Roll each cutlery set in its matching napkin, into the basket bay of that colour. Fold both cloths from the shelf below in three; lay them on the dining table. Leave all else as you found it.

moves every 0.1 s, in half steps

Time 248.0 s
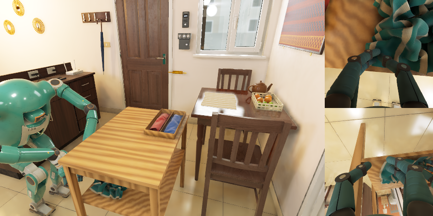C523 R364710460544590496530489595033t500474645i512524646m488525646e308614409 L397722496544590500470515406000t500505646i512495647m488487648e361629559

hold
Lt500496498i500504498m500506497
Lt500492496i500507497m500509496
Rt500497500i500503500m500503500 Lt500490495i500508496m500510496
R496500496498498498500t500496500i500505500m500504500 L496506498t500497497i500502497m500503498
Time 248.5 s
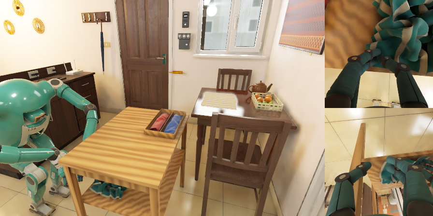C523 R364710460544590496530489595034t500474645i512525646m488525646e308614409 L397722496544590499470514406000t500503644i512496647m488492646e361629559

R491500491496496496500i500504500 L496502498t500513501i500488500m500491501
R480502481492490495500 L494498500t500521501i500477500m500482501
R470502474487484493500 L496490502t500525502i500479501m500480502
R461500469483482489500 L496484502t500518501i500483501m500484501
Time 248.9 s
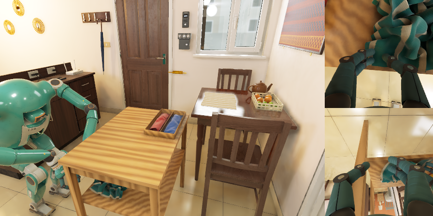C523 R360710456548588494523494597041t500470645i512529646m488528646e305614406 L396721496544590499469514406024t500520645i512479646m488479646e362629560

R457500465481480487500 L494482502m500492500
R457502461479478490500 L492484505
R461502463477478490500 L490486505498500500500
R463502463477478490500e475498484 L488486505
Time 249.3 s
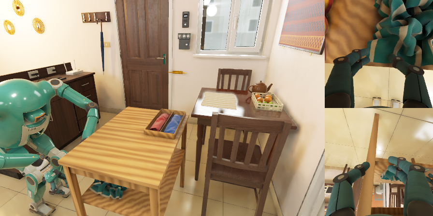C523 R351710447557582489507509599041t500470645i512529646m488528646e297614401 L394718497544590498469513406041t500530646i512471647m488471647e363627562

R465502465477478490500 L489486507
R469502466475478490500 L489486507498500500500
R471502468475480490500 L489488507
R475500468473480490500 L487490509
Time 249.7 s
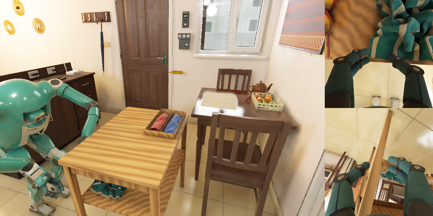C523 R345711441564575485494525597041t500470645i512529646m488528646e292614398 L392715498544590497470512405042t500530646i512471647m488471647e365626566

R475504468473480492500 L487490507500500498500
R477504468473482492500 L487490507498500498500
R477504468473482492500e490504497 L485492509
R478504470471482492500 L485492509
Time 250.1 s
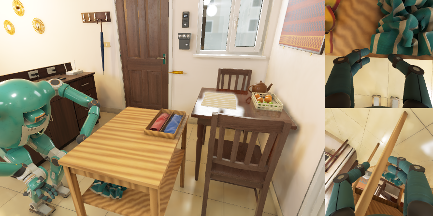C523 R339711432572566480481547586041t500470645i512529646m488528646e288615396 L389712500545589496470511405042t500530646i512471647m488471647e366625569

R482504471471482492500 L485494509498500498500
R482506471471482494500 L485494509
R482506473471484494500 L485496509
R482506473469484494500 L485496509500502498500
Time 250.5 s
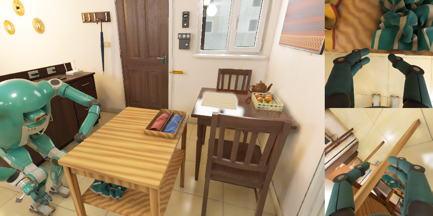C523 R336712426578557476473566570041t500470645i512529646m488528646e286618396 L385711502545589495470510405042t500530646i512471647m488471647e366625571

R486506475469484494500 L483496509
R488506477472486496500e484518501 L485498509498500498500
R490506481476488498500e482516499 L487500507
R493504487482492497500 L490500505
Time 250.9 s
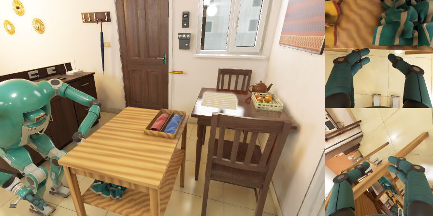C523 R333713421583549474469580551041t500470645i512529646m488528646e283621396 L382710504547588494469510405042t500530646i512471647m488471647e366625573

R497502492488496499500 L494498502
R500502496494498498500 L498500502
hold
hold
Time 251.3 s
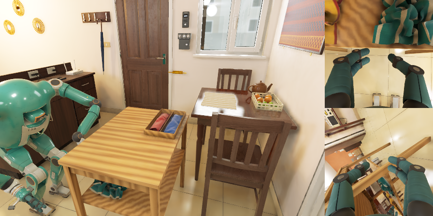C523 R333713420584546473469583546041t500470645i512529646m488528646e283622397 L381710505547588494469510405042t500530646i512471647m488471647e366625574

hold
L479514492497504508500
L459528483493508519500
L450532480492510525500
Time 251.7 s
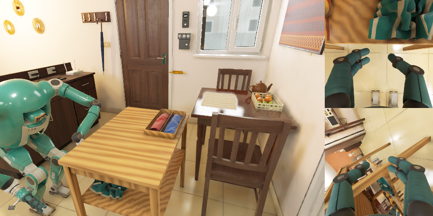C523 R333713420584546473469583546041t500470645i512529646m488528646e283622397 L376713503540591490466505406042t500530646i512471647m488471647e365627574

L450532480490510525500
L448530478488508525500
L444526476486508525500
L444522474486508525500
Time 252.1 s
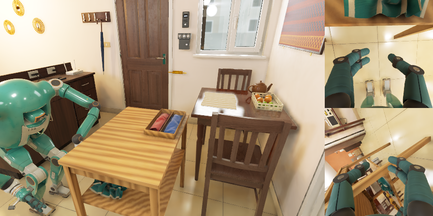C523 R333713420584547473469583546041t500470645i512529646m488528646e283622397 L364720497522596480460490409042t500530646i512471647m488471647e363631575

L444522474486508525500
L444518472482506525500e490514503
L442514472480504526500
L444508470480504526500
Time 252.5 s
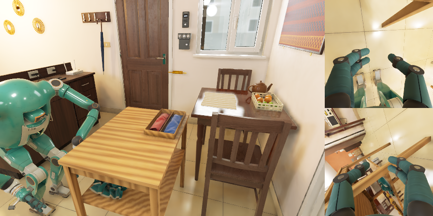C523 R333713420584546473469583546041t500470645i512529646m488528646e283622397 L351724491502594467460470413042t500530646i512471647m488471647e361634576

L445504468480504524500
L447500468478502524500
L449498466476500524500
L455494465476498522500
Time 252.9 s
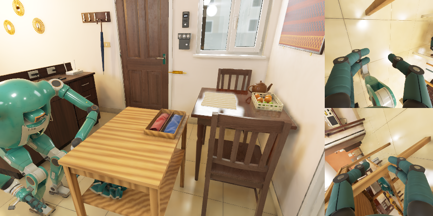C523 R333713420584547473469583546041t500470645i512529646m488528646e283622397 L339724483485586452466449421042t500530646i512471647m488471647e358639577

L459490465476496522500
L465486465473494520500
L467484466473492520500
L475480466473490518500e488514503
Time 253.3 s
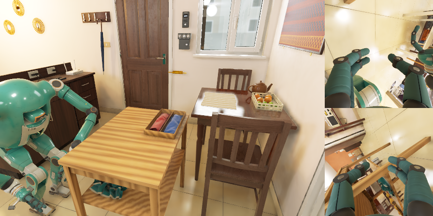C523 R333713420584547473469583546041t500470645i512529646m488528646e283622397 L330721475475572435479430431042t500530646i512471647m488471647e354644578

L483480467471488516500e490514503
L490478469473484516500e488514505
L496478470473482514500e488514503
L504476474473480512500
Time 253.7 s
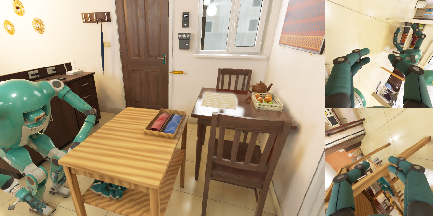C523 R333713420584546473469583546041t500470645i512529646m488528646e283622397 L328715467476553419496416446042t500530646i512471647m488471647e352647579

L508478477475480512500
L517480481477476510500
L523482482477474508500e463534517
L527486490478472506500e463530515
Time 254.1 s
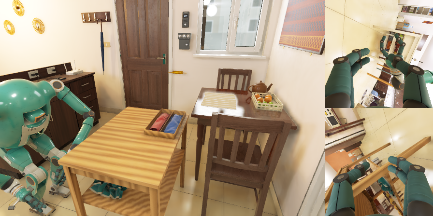C523 R333713420584546473469583546041t500470645i512529646m488528646e283622397 L332710462488536407511408463042t500530646i512471647m488471647e346652581

L534486493480472504500e455534518
L536490499482470503500
L541492505484468503500
L545498511486466503500
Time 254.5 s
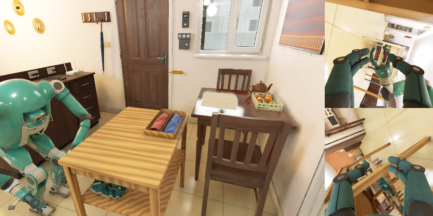C523 R333713420584547473469583546041t500470645i512529646m488528646e283622397 L341707462510523403520404479042t500530646i512471647m488471647e335660585

L545500516488466501500
L546504522490466499500
L546508526492464499500
L545510531494464498500
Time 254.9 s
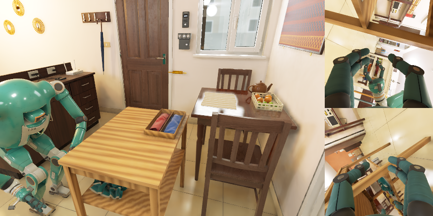C523 R333713420584547473469583546041t500470645i512529646m488528646e283622397 L352708467535516408523403492042t500530646i512471647m488471647e323666587

L543512537498464498500
L541516543500464498500
L538518545500464498500
L536520547502464498500
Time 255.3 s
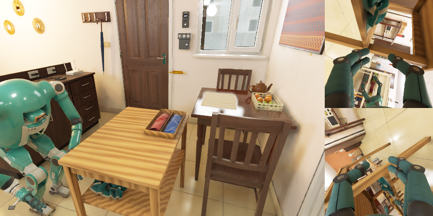C523 R333713420584546473469583546041t500470645i512529646m488528646e283622397 L361711476559514420523403499042t500530646i512471647m488471647e313670588

L532520550504466498500
L528520554506468498500
L526520556508468497500
L520522557510468497500
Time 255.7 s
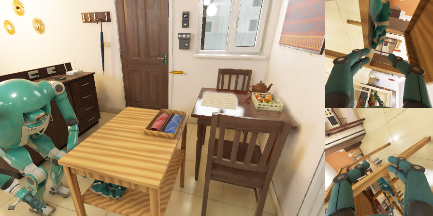C523 R333713420584546473469583546041t500470645i512529646m488528646e283622397 L368716489577516438521402500042t500530646i512471647m488471647e304672588

L517522557510468497500
L515522557510470499500
L511520557512472499500
L507518558512474499500
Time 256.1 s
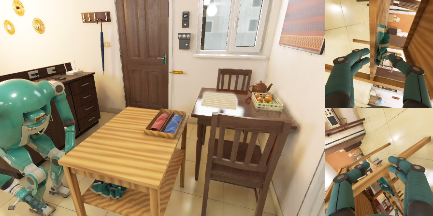C523 R333713420584547473469583546041t500470645i512529646m488528646e283622397 L372721502589520459520402496042t500530646i512471647m488471647e297673587

L504516552510476497500
L503512532508484499500
hold
L500498500500500500500
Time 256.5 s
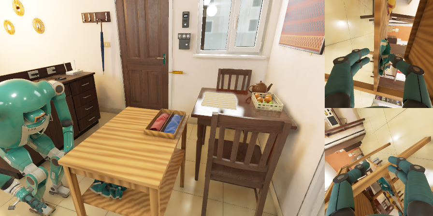C523 R333713420584546473469583546041t500470645i512529646m488528646e283622397 L372723510593521470520402493042t500530646i512471647m488471647e293673586

hold
R500500502
R503502510498500500500 L502502498
R506504522494498498500 L504502498
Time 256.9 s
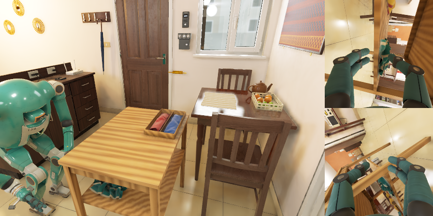C523 R333713421584546473469583546041t500470645i512529646m488528646e283623397 L372723510593521470520402493042t500530646i512471647m488471647e293673586

R513510539490496495500 L506500498
R522514556485494493500 L508500497
R530518572481492493500e536556551 L512502497
R536520579479492492500e539560563 L514502495
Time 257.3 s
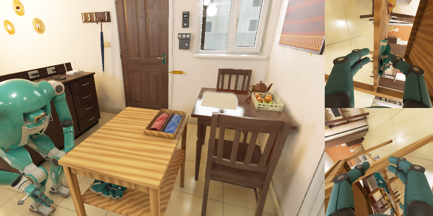C523 R337716432587540472471589535041t500470645i512529646m488528646e288633405 L374724509593521470520402493042t500530646i512471647m488471647e295673585

R540520581479494492500e535558567 L512502495
R542518581479494494500e532554570 L512502497
R546518581481494493500e530548572 L514502497
R550518576483496493500e526542574 L514502497
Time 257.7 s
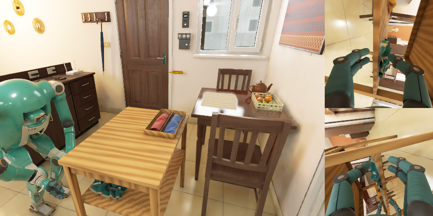C523 R347720450591530471475595519041t500470645i512529646m488528646e296645420 L377724508593521470520402493042t500530646i512471647m488471647e297673584

R557516568486498495500e526534572 L512502495
R567514557488498495500e527524566 L512502495
R568512547490496497500 L512502497500500498500
R561508535492498499500 L510500497
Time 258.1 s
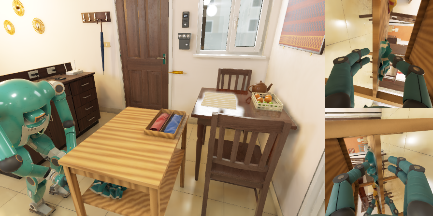C523 R361723464592523470479597509041t500470645i512529646m488528646e301651436 L380724507593520470519402494042t500530646i512471647m488471647e299673582

R544504523496498498500 L506500498
R525502514
R512502505500500500500 L502500500
hold
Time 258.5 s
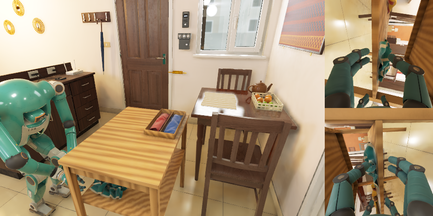C523 R368724467593521470480598507041t500470645i512529646m488528646e303652441 L381724507593520470519402494042t500530646i512471647m488471647e300673582

hold
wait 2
L500502500
R502500500 L502504500
R506502498 L504504498
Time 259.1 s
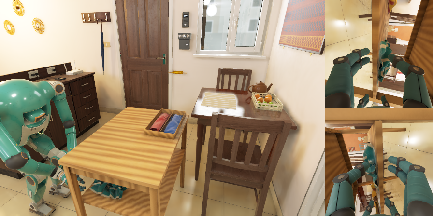C523 R368724467593521470480598507041t500470645i512529646m488528646e303652441 L381725507593520470519402494042t500530646i512471647m488471647e300673581

R508504497 L506506498
R508504497 L508508497
R508504497 L510508495498500502500
R510504497 L508506495
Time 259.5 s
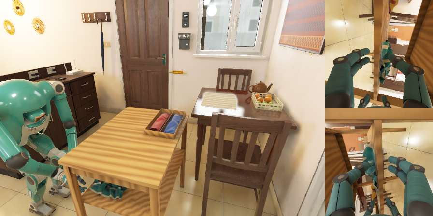C523 R369724466593521470480598507041t500470645i512529646m488528646e303652441 L382726507593520470519402494042t500530646i512471647m488471647e302672580

R510502497 L508506497
R510502497498500498500 L510506497
R510502495 L510504497
R508502495 L510504497
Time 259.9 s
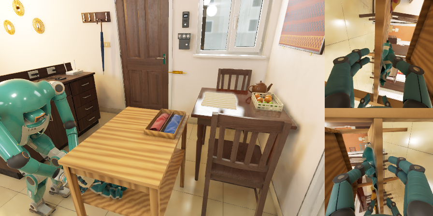C523 R372725466593520469481598506041t500470645i512529646m488528646e303652443 L385728506593521470520402494042t500530646i512471647m488471647e304672578

R510502495 L510504497
R510502497 L510504495
R510502497 L510504495
R510502497 L510502497
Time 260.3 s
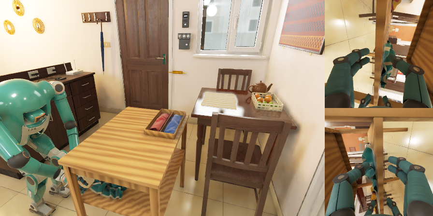C523 R374726465593520469481598506041t500470645i512529646m488528646e304652443 L387728505593521470520402494042t500530646i512471647m488471647e306672576

R510500497 L510502497
R510500497 L512500497
R510500497 L512500497
R508500497 L512502497
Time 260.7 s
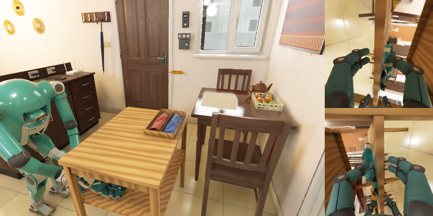C523 R376726464593520469481598506041t500470645i512529646m488528646e304652444 L389729504593521470520402494042t500530646i512471647m488471647e308671575

R508500497 L510500497
R510502497 L510500495
R510502497 L512500497
R510500497 L512500497
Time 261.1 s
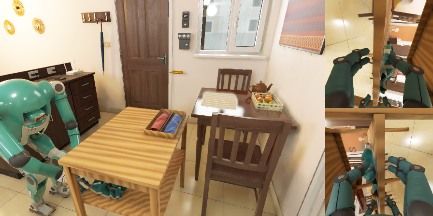C523 R378726464593520469481598506041t500470645i512529646m488528646e304652444 L391729503593521470520402494042t500530646i512471647m488471647e310671573

R510500495 L510500497
R510500495 L510500495
R510500497 L512500495
R510502499 L510502495
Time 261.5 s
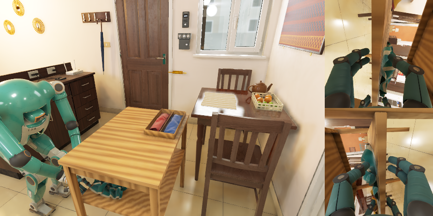C523 R380726463593520469481598506041t500470645i512529646m488528646e305652445 L394729503593521470520402494042t500530646i512471647m488471647e312670571

R508504497 L510504497
R508504497 L510504497
R508504497 L510504495
R508506497 L508506497
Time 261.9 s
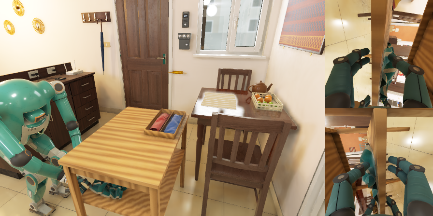C523 R382727462593520469481598506041t500470645i512529646m488528646e305652446 L396730502593521470520402494042t500530646i512471647m488471647e314669569

R506506500 L506506500
R502506502 L504504500
R500504500
hold
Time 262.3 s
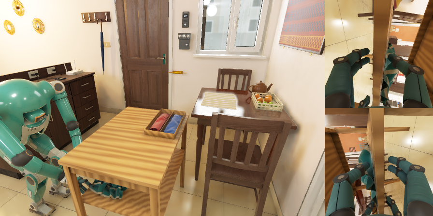C523 R383728462593520469481598506041t500470645i512529646m488528646e305653448 L397731502593521470520402494042t500530646i512471647m488471647e315668567

hold
L500502500
R500504500 L500504500
R500506500 L500504500
R500506500 L500504500
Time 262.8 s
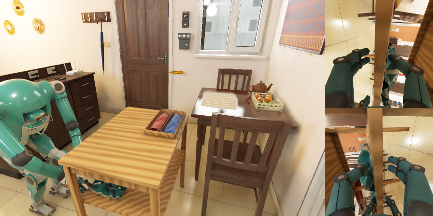C523 R383729462593520469481598506041t500470645i512529646m488528646e304653448 L397731502593521470520402494042t500530646i512471647m488471647e315668567

R500506500 L500504498
R500506500 L500504498
R500506502 L500506500
R500506502 L500506500
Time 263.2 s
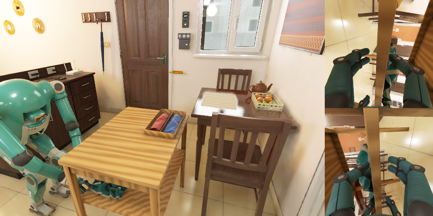C523 R383730462593520469481598506042t500470645i512529646m488528646e304654450 L397732502593521470520402494043t500531646i512471647m488471647e316668565

R500508500 L500506500
R500508500t500501500 L500506500
R500508500 Lt500497499
Rt500504500 Lt500496499
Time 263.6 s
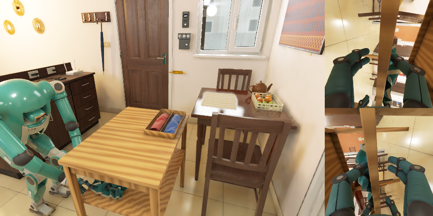C523 R383731462593520469481598506045t500466646i512529646m488528646e303655451 L397733502593520470520402494045t500533646i512471647m488471647e316667564

R498506500 L498504502t500495499
R494508500t500506499 L494504502
R492506503t500508499 L492504505t500494499
R490504503t500509499 L490506505
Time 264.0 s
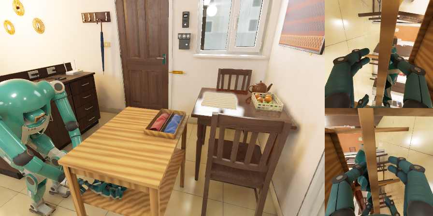C523 R383731462593520469481598506047t500465646i512529646m488528646e303655451 L396733502593520470520402494045t500533646i512471647m488471647e315668565

R488506503t500510498 L490506505t500493499
R488506503t500511498 L490504505
R488508505t500511498 L490504505t500492498
R490508505t500512498 L490506505t500491498
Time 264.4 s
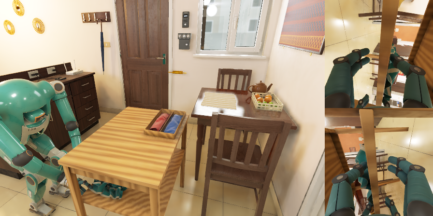C523 R381731463593519469481598506046t500466646i512529646m488528646e302656451 L394733502593520470520402494045t500533646i512471647m488471647e314668566

R488506505t500513497 L488506505
R488508503t500514497 L489506507t500491498
R488508503t500514497 L491506507
R488508503t500514497 L491506507t500490498
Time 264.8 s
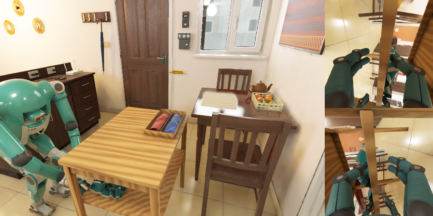C523 R379731463593519469482598506045t500466646i512529646m488528646e302656450 L393732503593520470519402494044t500532646i512471647m488471647e313669568

R486508503t500515497 L489506507
R486508503 L489506507t500490498
R488508503t500516496 L491506507t500490498
R488508503 L490506505
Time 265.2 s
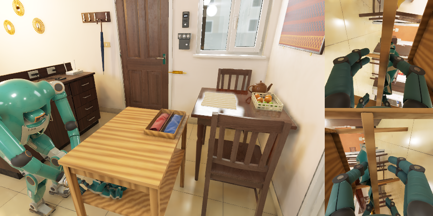C523 R378731464593519469482598506044t500468646i512529646m488528646e302656449 L391732504593520470519402495043t500531646i512471647m488471647e311670570

R486508505t500516496 L490506505t500490498
R486508505t500516496 L489506507t500490498
R488508503 L491508507
Rt500516496 Lt500490498
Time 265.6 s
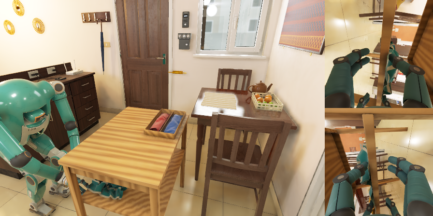C523 R376730464593519469482598506042t500469646i512529646m488528646e301656448 L389732504593520470519402495042t500530646i512471647m488471647e310670571

hold
hold
R492510503 L494508504
R488512503 L490508505
R486512503 L489508507
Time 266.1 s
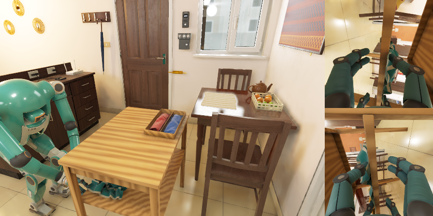C523 R376730464593519469482598506042t500470646i512529646m488528646e301656448 L388732504593520470519402495042t500530646i512471647m488471647e309671571

R486512503 L489510507
R488512503t500516496 L490510505
R488512503 L488510505
R488512503 L488510505
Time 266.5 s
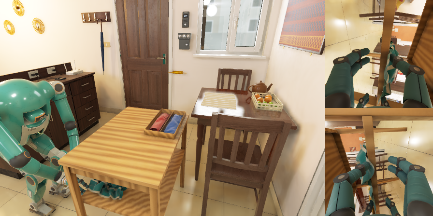C523 R374731465593519469482598506039t500473645i512529646m488528646e300656448 L387732505593520470519402495043t500531646i512471647m488471647e308671572

R494510500 L489510507
Rt500494501 Lt500489497
Rt500487503
Rt500487503
